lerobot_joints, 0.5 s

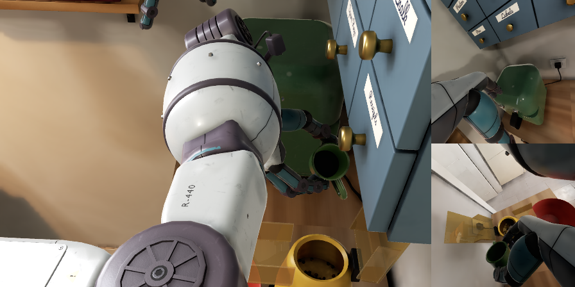R joints 142 57 -114 111 -107 108 49, 699 -445 319, 72 -47 -52, -69 -38 -62, 49, tips 21 24 153, 29 95 154, 5 91 154. L joints 139 22 -88 100 -99 90 -103, 689 -83 450, 0 0 -100, -100 0 0, 119, tips 21 13 152, 30 -130 154, 6 -130 154. Torso joints 487. Camera 217 -758 879, 46 56 -69, 77 -64 -1
{"right_j1.pos": 141.5, "right_j2.pos": 57.3, "right_j3.pos": -114.0, "right_j4.pos": 111.4, "right_j5.pos": -107.2, "right_j6.pos": 107.5, "right_j7.pos": 48.9, "right_grip.pos": 41, "right_thumb_x.pos": 21.3, "right_thumb_y.pos": 23.7, "right_thumb_z.pos": 153.1, "right_index_x.pos": 29.2, "right_index_y.pos": 94.5, "right_index_z.pos": 154.5, "right_middle_x.pos": 5.5, "right_middle_y.pos": 90.7, "right_middle_z.pos": 154.3, "left_j1.pos": 139.5, "left_j2.pos": 22.5, "left_j3.pos": -88.2, "left_j4.pos": 99.6, "left_j5.pos": -99.0, "left_j6.pos": 89.6, "left_j7.pos": -103.0, "left_grip.pos": 100, "left_thumb_x.pos": 21.4, "left_thumb_y.pos": 13.5, "left_thumb_z.pos": 151.9, "left_index_x.pos": 29.9, "left_index_y.pos": -129.6, "left_index_z.pos": 153.6, "left_middle_x.pos": 5.8, "left_middle_y.pos": -130.1, "left_middle_z.pos": 154.5, "t1.pos": 487.0}

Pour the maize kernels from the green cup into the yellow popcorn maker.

{"right_j1.pos": 143.1, "right_j2.pos": 50.8, "right_j3.pos": -120.8, "right_j4.pos": 111.5, "right_j5.pos": -113.7, "right_j6.pos": 112.0, "right_j7.pos": 35.0, "right_grip.pos": 28, "right_thumb_x.pos": 25.0, "right_thumb_y.pos": 63.6, "right_thumb_z.pos": 141.1, "right_index_x.pos": 29.1, "right_index_y.pos": 68.6, "right_index_z.pos": 148.5, "right_middle_x.pos": 6.1, "right_middle_y.pos": 75.9, "right_middle_z.pos": 150.0, "left_j1.pos": 139.4, "left_j2.pos": 22.6, "left_j3.pos": -88.3, "left_j4.pos": 99.7, "left_j5.pos": -99.0, "left_j6.pos": 89.5, "left_j7.pos": -103.0, "left_grip.pos": 100, "left_thumb_x.pos": 21.4, "left_thumb_y.pos": 13.5, "left_thumb_z.pos": 151.9, "left_index_x.pos": 29.9, "left_index_y.pos": -129.6, "left_index_z.pos": 153.6, "left_middle_x.pos": 5.8, "left_middle_y.pos": -130.1, "left_middle_z.pos": 154.5, "t1.pos": 487.9}
